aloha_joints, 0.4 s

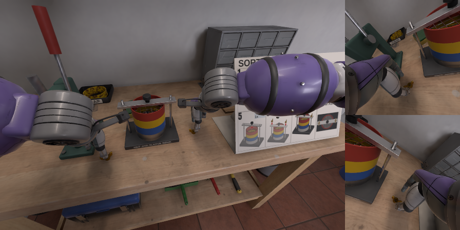R joints 131 52 -105 122 -125 75 -95, 524 -168 49, 0 0 -100, 99 -16 0, 22, tips 15 21 125, 15 72 126, 6 43 75, -10 40 66. L joints 141 43 -113 131 61 -88 115, 469 141 53, -1 0 -100, -91 -42 1, 23, tips 15 -21 124, 16 -73 126, 6 -44 74, -10 -40 66. Torso joints 371. Base. Head -11 39. Camera 188 -17 382, 76 -15 -63, -20 -98 0
[2.453, 0.746, -1.970, 2.282, 1.066, -1.533, 1.999, 0.24, 0.015, -0.021, 0.124, 0.016, -0.073, 0.126, 0.006, -0.044, 0.074, -0.010, -0.040, 0.066, 2.294, 0.913, -1.825, 2.125, -2.175, 1.316, -1.656, 0.23, 0.015, 0.021, 0.125, 0.015, 0.072, 0.126, 0.006, 0.043, 0.075, -0.010, 0.040, 0.066, 0.371, 0.000, 0.000, 0.000, -0.198, 0.682]

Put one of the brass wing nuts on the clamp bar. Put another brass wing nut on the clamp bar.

[2.436, 0.739, -1.988, 2.277, 1.042, -1.523, 2.014, 0.24, 0.016, -0.020, 0.124, 0.016, -0.074, 0.126, 0.006, -0.044, 0.074, -0.010, -0.040, 0.065, 2.292, 0.913, -1.826, 2.124, -2.176, 1.315, -1.655, 0.23, 0.015, 0.021, 0.125, 0.015, 0.072, 0.126, 0.006, 0.043, 0.075, -0.010, 0.040, 0.067, 0.372, 0.000, 0.000, 0.000, -0.196, 0.681]
